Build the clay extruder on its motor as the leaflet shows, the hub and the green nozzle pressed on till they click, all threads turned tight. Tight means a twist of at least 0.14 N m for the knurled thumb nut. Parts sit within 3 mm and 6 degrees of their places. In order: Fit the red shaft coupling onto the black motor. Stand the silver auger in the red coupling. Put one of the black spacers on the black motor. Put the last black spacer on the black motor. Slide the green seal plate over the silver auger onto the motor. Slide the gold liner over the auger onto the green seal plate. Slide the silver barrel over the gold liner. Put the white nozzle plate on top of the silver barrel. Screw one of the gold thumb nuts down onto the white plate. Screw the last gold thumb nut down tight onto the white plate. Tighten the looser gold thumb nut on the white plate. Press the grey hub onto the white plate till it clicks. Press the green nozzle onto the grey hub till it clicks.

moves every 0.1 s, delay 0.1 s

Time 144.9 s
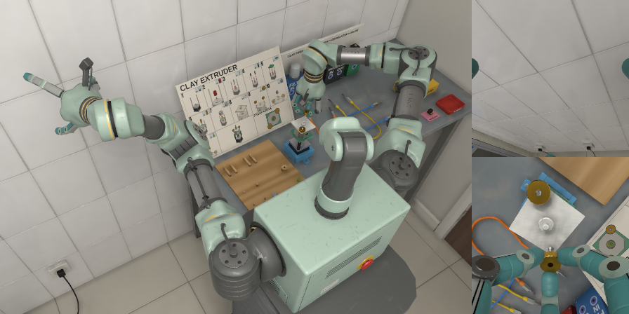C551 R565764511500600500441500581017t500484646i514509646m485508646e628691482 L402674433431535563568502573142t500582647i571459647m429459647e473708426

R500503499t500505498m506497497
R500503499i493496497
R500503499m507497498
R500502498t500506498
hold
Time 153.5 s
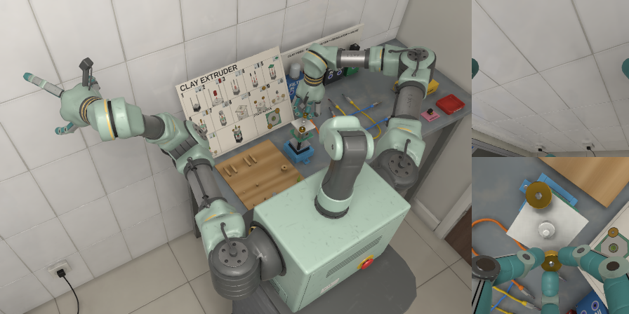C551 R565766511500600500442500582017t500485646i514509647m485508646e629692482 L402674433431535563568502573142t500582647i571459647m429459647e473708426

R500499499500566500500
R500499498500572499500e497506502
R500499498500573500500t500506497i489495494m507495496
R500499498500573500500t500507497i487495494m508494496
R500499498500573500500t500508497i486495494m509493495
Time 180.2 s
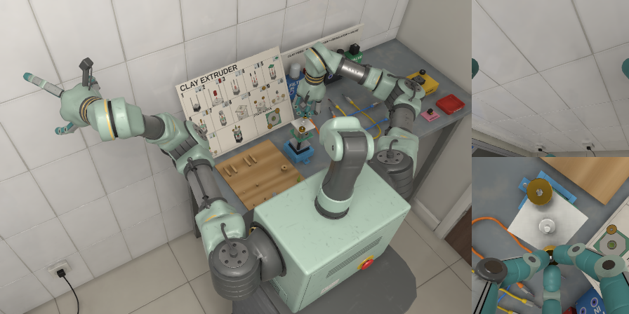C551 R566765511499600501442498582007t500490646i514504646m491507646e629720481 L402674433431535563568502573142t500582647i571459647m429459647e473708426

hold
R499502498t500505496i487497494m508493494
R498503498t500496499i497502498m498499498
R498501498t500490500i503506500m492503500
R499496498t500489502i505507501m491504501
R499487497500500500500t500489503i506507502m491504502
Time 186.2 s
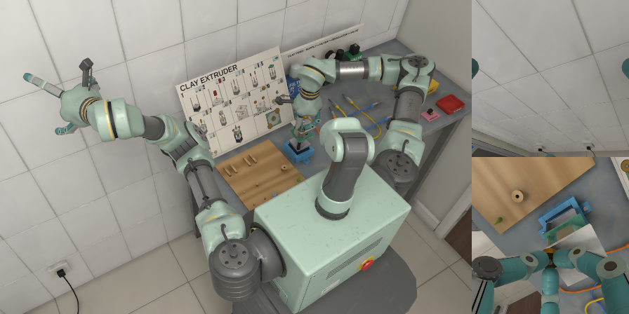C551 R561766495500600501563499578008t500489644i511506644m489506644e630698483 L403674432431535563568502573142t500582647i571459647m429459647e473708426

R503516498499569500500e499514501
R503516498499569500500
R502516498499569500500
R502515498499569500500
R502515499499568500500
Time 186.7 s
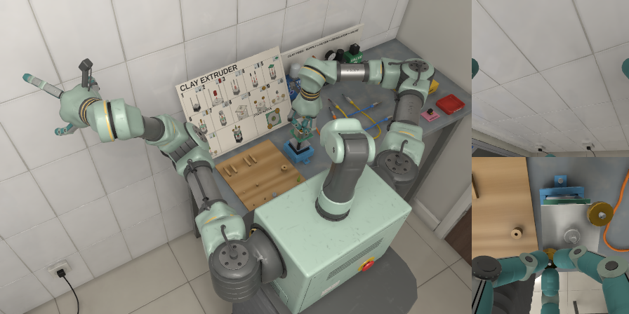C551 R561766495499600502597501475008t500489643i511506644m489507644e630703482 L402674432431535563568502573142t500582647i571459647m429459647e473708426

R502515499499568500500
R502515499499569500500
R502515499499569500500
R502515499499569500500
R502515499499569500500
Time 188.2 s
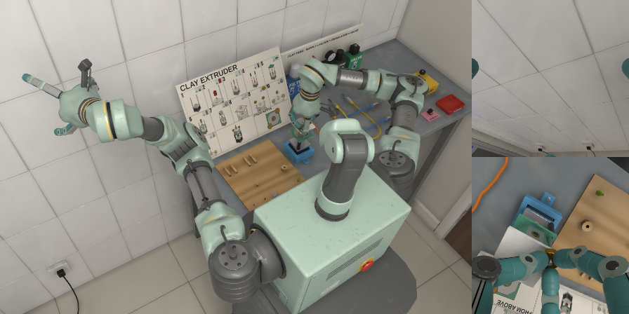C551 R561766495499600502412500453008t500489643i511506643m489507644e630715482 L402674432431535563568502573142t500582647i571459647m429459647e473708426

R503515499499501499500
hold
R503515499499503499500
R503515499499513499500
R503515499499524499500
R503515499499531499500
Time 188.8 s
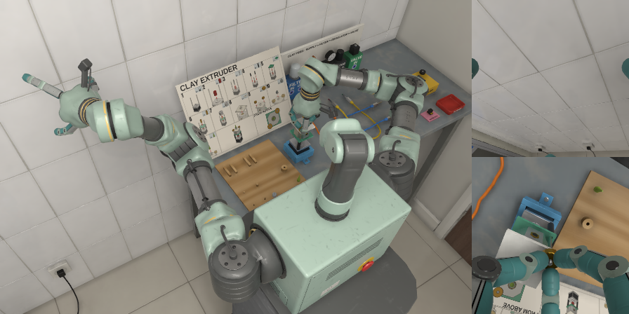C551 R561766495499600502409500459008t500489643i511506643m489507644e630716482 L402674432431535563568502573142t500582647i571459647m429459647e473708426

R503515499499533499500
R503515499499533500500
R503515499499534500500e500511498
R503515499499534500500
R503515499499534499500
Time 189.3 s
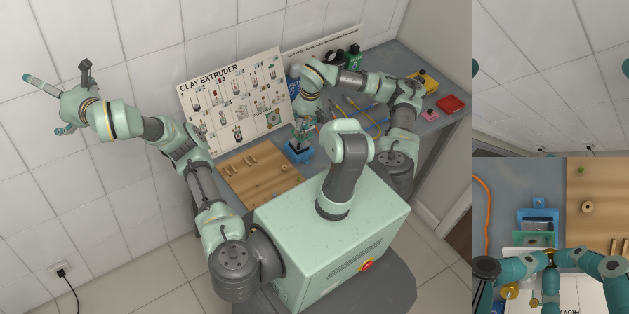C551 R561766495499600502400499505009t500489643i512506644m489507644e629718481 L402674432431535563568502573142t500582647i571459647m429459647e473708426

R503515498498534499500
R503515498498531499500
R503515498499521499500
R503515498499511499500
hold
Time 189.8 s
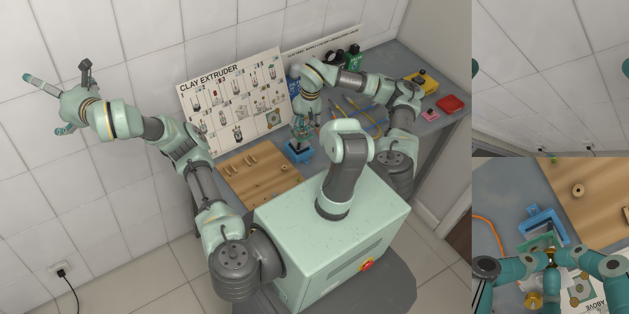C551 R561766495499600501413499549009t500489643i513505644m490508644e629720481 L402674433431535563568502573142t500582647i571459647m429459647e473708426

hold
hold
R502515498499511499500
R502515498499521499500
R502515498499529499500e495525496
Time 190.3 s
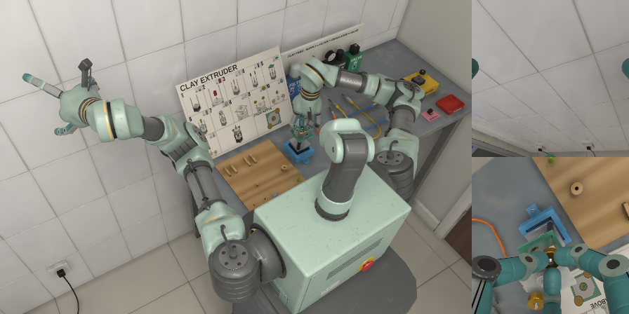C551 R561766495499600502415498553009t500489643i513505644m490508644e629721481 L402674432431535563568502573142t500582647i571459647m429459647e473708426

R502515497499529499500e491536494
R502515497499522499500e492534494
hold
hold
hold
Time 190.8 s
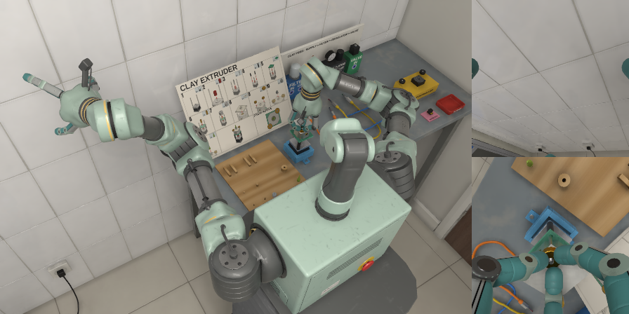C551 R561766495499600502438498578010t500489643i515504644m492509644e627729480 L402674433431535563568502573142t500582647i571459647m429459647e473708426

R500509497t500507498i484495494m509491494
R499503497t500503499i489497496m505493496
R498499498t500496502i497502500m497498500
R499495497t500491503i503505502m492501502
R499486496t500490504i504506503m491501503
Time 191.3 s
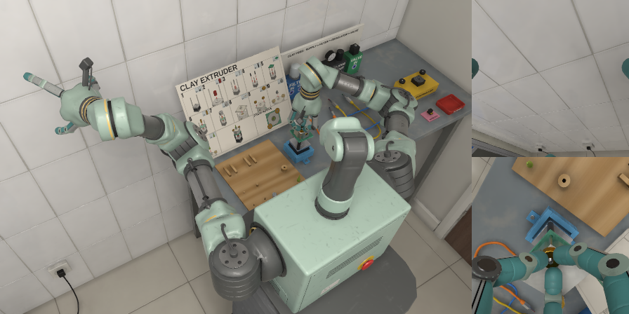C551 R561766495500600501438500579010t500488644i514504644m490508644e626728480 L402674433431535563568502573142t500582647i571459647m429459647e473708426

R497478492500499500500t500489503i505507503m492503503
R488476479500492500500t500495501i503503501
R479483464500483500500t500499500i501501500m498501500
R471498452500474500500t500501500
R468511448500468500500
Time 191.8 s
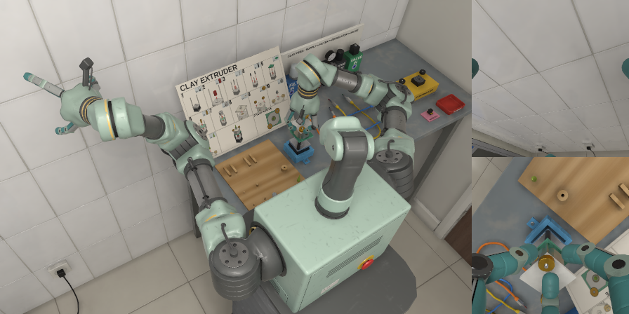C551 R556759487500600501429500571027t500478647i518511647m482511647e623724483 L403674433431535563568502573142t500582647i571459647m429459647e473708426

R467519447500464500500
R468523448500462499500
R470527450499462499500
R472533453499463500500
R476541459499467500500
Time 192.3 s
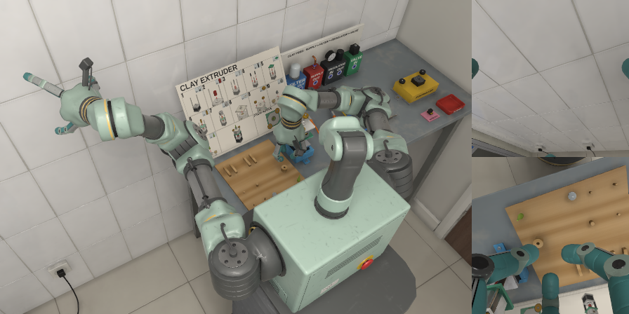C551 R543769464501600501403501522027t500478647i518511647m482511646e607730485 L402674433431535563568502573142t500582647i571459647m429459647e473708426

R481549467500473500500
R488553479500484500500
R494553489
R499543496500498501500
R501530498
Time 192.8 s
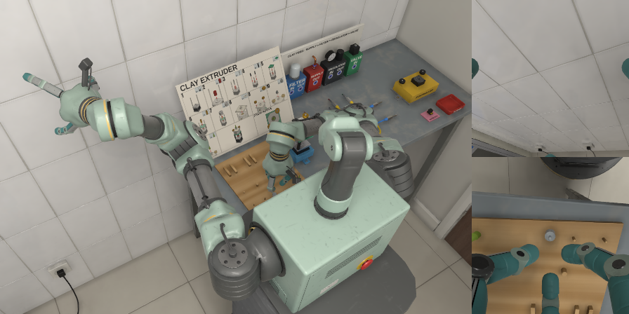C551 R537793453501600501400501492027t500478647i518511647m482511646e600746479 L402674433431535563568502573142t500582647i571459647m429459647e473708426

R501515500
hold
hold
hold
hold
hold
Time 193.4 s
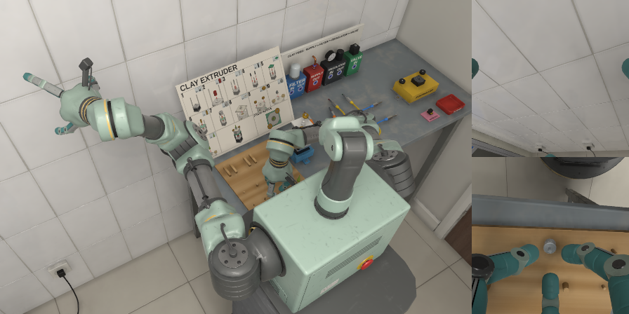C551 R537797454500600501400500492027t500478647i518511647m482511646e602748478 L402674433431535563568502573142t500582647i571459647m429459647e473708426

hold
R501499499
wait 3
R501504498500495500500
R501509497500491500500
R502514497
R501514498500496500500t500505500i496498500m503498500
R501512499t500506500i495497500m504498500
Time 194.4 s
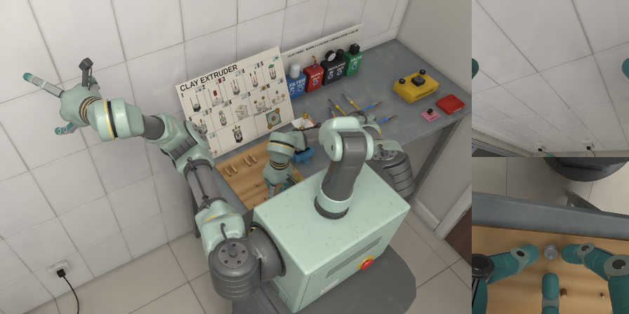C551 R538800453500600501401500484027t500478647i518511647m482511646e603749477 L402674433431535563568502573142t500582647i571459647m429459647e473708426

R500508499t500506500m504498500
R500504499t500506500i495497500m504497500
Ri496498500m504497500
Rt500502499i499499499m501499499
Rt500506497i492496496m507496496
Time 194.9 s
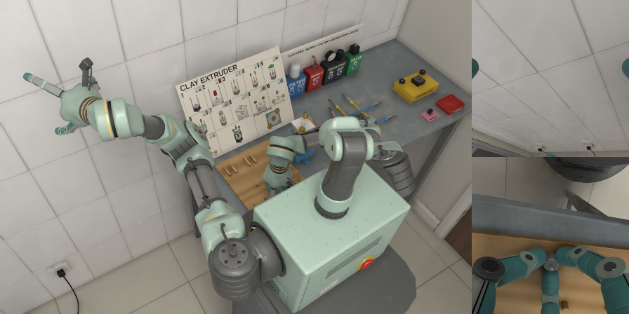C551 R538804453500600501401500483013t500487647i512507647m486508647e604751476 L402674433431535563568502573142t500582647i571459647m429459647e473708426

Rt500511494i486492491m513493492
Rt500514493i482490489m517491490
Rt500513493i484490490
hold
R500498499
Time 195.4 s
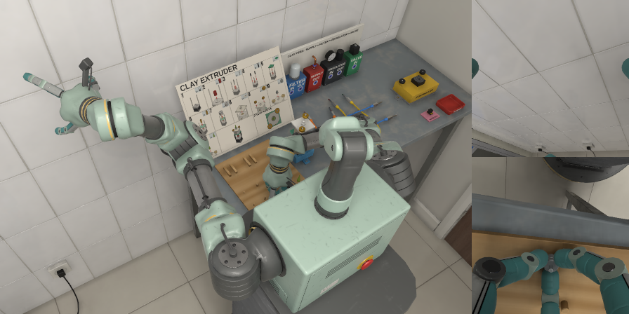C551 R538804453500600501401500483009t500489646i511507646m488507645e604751476 L402674433431535563568502573142t500582647i571459647m429459647e473708426

R500497499
R500493499
R501488501500499500500
R505477508500497500500
R510466516500495500500
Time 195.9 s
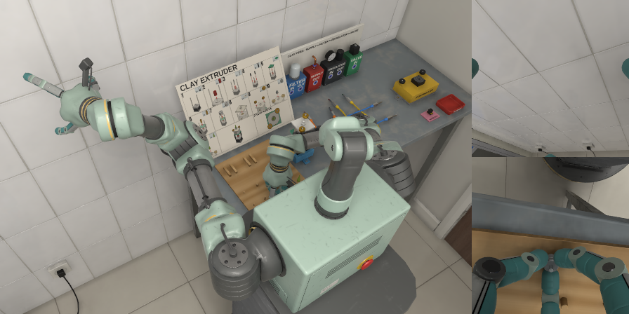C551 R538801454500600501401500483009t500489646i511506646m488507645e604749477 L402674433431535563568502573142t500582647i571459647m429459647e473708426

R515456526500491500500
R519451532500488499500
R521449537500486499500
R522449538500484499500
R522449538500483500500
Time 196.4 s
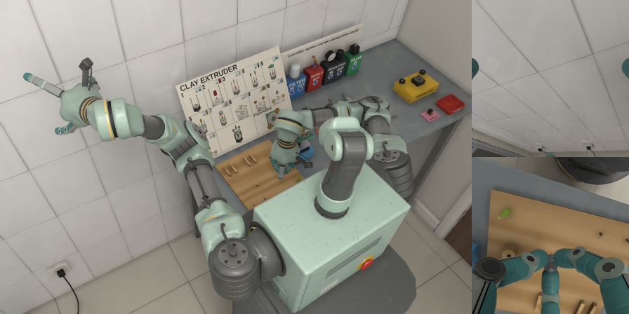C551 R544784465500600501405501469009t500489646i511506646m488507645e611735483 L402674433431535563568502573142t500582647i571459647m429459647e473708426

R522449538500483500500
R522449538500483500500
R522449538500483500500
R522450538500484500500
R522452538500485499500
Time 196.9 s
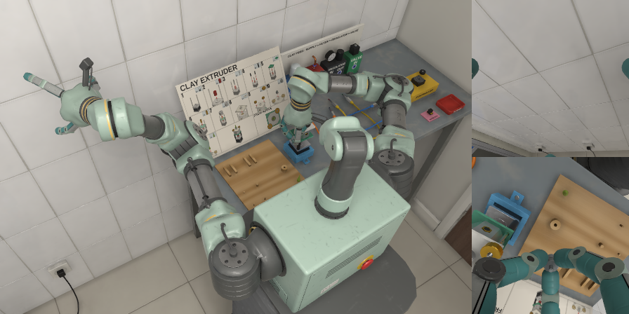C551 R553762483500600500416500446009t500489646i511506646m488507645e622716485 L402674433431535563568502573142t500582647i571459647m429459647e473708426

R523464540500487499500
R523480540500489499500
R517510530500493500500
R510532516501496500500
R503539504
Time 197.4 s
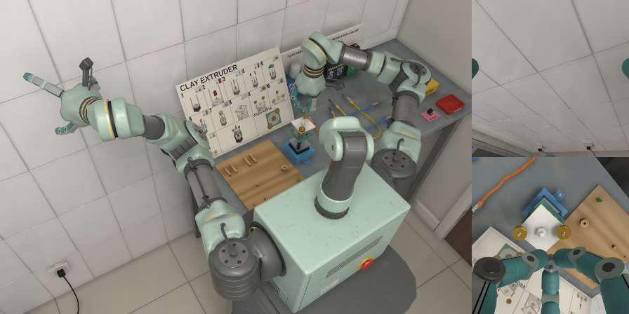C551 R563751502500600500428500431009t500489646i511506646m488507645e629707483 L402674433431535563568502573142t500582647i571459647m429459647e473708426

R500529500
R499514498
hold
hold
hold
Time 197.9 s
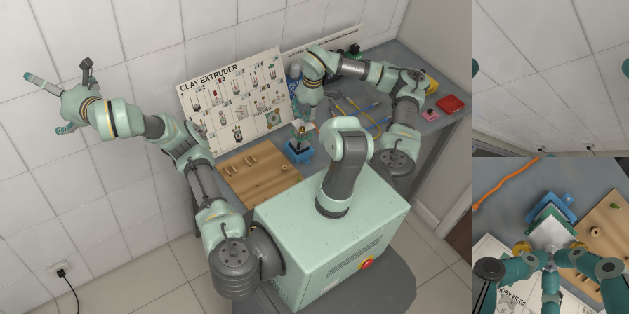C551 R563761503500600500428501430009t500489646i511506646m488507645e630711482 L402674433431535563568502573142t500582647i571459647m429459647e473708426

hold
R500499499
R500501499
R500503499499500500500
R500504499
R500504499
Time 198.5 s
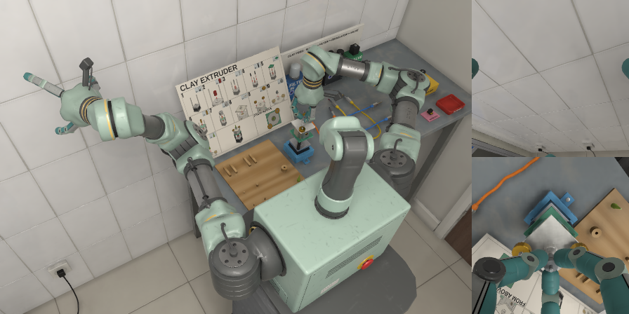C551 R563762503500600500428500430009t500489646i511506646m488507645e630711482 L402674433431535563568502573142t500582647i571459647m429459647e473708426

R500504499
R500503498
R500503498
R500503498
hold
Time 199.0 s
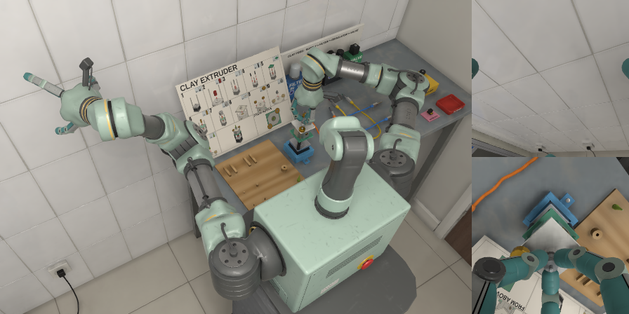C551 R563765503500600500428500430009t500489646i511506646m488507645e630713482 L402674433431535563568502573142t500582647i571459647m429459647e473708426

hold
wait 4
R499499498
hold
hold
hold
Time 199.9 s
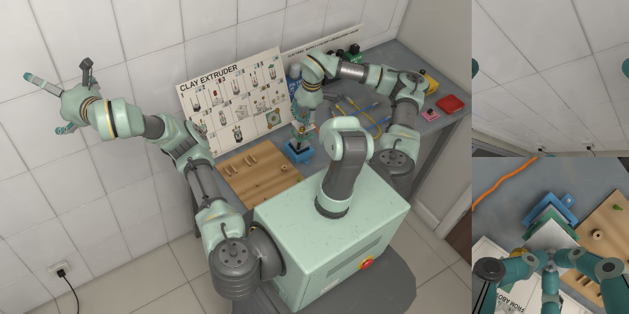C551 R563765503500600500428500430009t500489646i511506646m488507645e630713482 L402674433431535563568502573142t500582647i571459647m429459647e473708426

Rt500508496i490494495m509494495
Rt500501499i498499499m502499499
R500498498t500499500i501501500m499501500
Rt500498500i502501500m498501500
Rt500497500i502501500m498502500
Rm499501500
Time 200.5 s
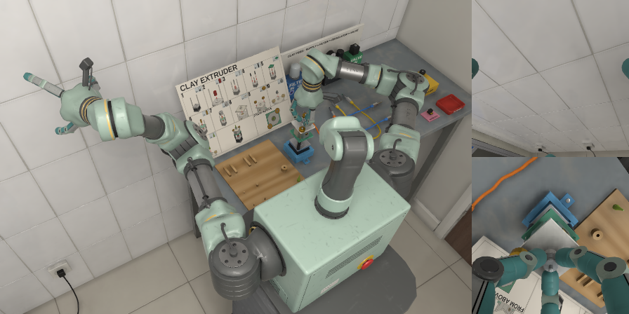C551 R563765503500600500428500430013t500487646i512507646m486508646e630713482 L402674433431535563568502573142t500582647i571459647m429459647e473708426

hold
Rt500498500i502501500
R499497498t500498500
R499494498
R499491498
R499489498
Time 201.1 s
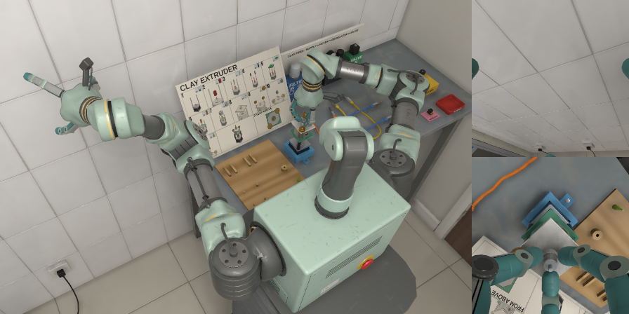C551 R563765503500600500428500430018t500483646i515509646m485509646e630713482 L402674433431535563568502573142t500582647i571459647m429459647e473708426

R499489498
hold
hold
hold
Rt500504500i496498500m503498500
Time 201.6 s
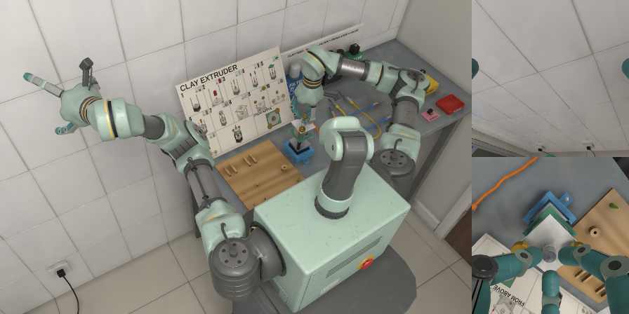C551 R563762503500600500428500430019t500483646i515509646m485509646e630711482 L402674433431535563568502573142t500582647i571459647m429459647e473708426

hold
Rt500504500i496498500
Rt500504500i496497500m503498500
Rt500504500m503498500
Rm503498501
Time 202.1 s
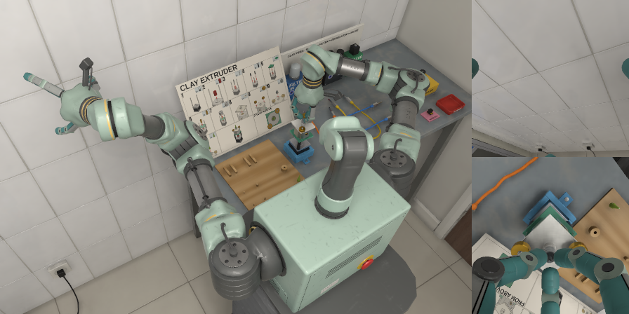C551 R563762503500600500428500430008t500488646i510506647m489506646e630711482 L402674433431535563568502573142t500582647i571459647m429459647e473708426

Rt500501499i497499498m502499499
Rt500505498i493496497m506497497
R500500498t500501499i499499499m502499499
R500503498t500504499i495497498m505497498
R500506498t500501499i498499499m502499499
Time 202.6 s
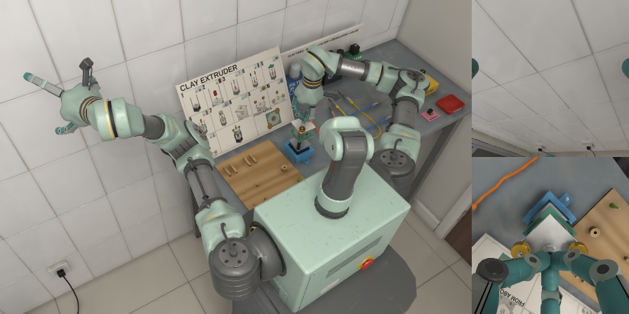C551 R563762503500600500428500430001t500491645i507504645m492504645e630711482 L402674433431535563568502573142t500582647i571459647m429459647e473708426

R501507498t500503498i495497497m505497497
R502509498t500503499i497498498m504498498
R502511498
R502513498
R503514498
